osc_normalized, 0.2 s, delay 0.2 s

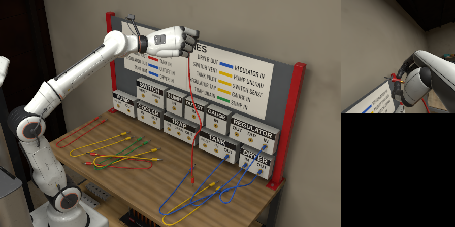R 594 -219 732, 88 -18 -43, 6 -87 49, 0, tips 25 49 155, 27 78 156, 9 64 89, -14 60 80, -31 59 72. Base. Camera -509 -989 1251, 66 53 -53, 62 -78 0

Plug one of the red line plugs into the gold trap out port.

[0.000, 0.000, 0.000, 0.000, -0.001, 0.004, 1.00, -0.005, -0.033, 0.018, -0.010, 0.032, 0.023, 0.000, 0.000, 0.000, 0.000, 0.000, 0.000, -0.004, 0.005, -0.006, 0.000, 0.000, 0.000]
